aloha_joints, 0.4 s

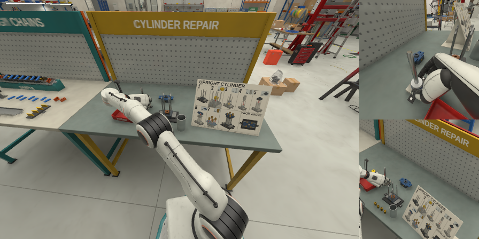R joints -37 55 48 -83 95 124, 823 294 42, 65 -1 -76, -1 -100 0, 25, tips 21 34 176, 21 97 178, 9 64 89, -15 61 80, -32 59 72. Torso joints 378. Base. Camera 24 145 589, 72 -11 -69, -16 -99 0
[-0.638, 0.957, 0.834, -1.447, 1.664, 2.171, 0.18, 0.021, 0.034, 0.176, 0.021, 0.097, 0.178, 0.009, 0.064, 0.089, -0.015, 0.061, 0.080, -0.032, 0.059, 0.072, 0.378, 0.000, 0.000, 0.000]

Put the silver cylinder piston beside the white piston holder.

[-0.639, 0.959, 0.839, -1.445, 1.659, 2.180, 0.07, 0.025, 0.065, 0.168, 0.025, 0.067, 0.169, 0.009, 0.064, 0.089, -0.015, 0.061, 0.080, -0.031, 0.059, 0.073, 0.378, 0.000, 0.000, 0.000]
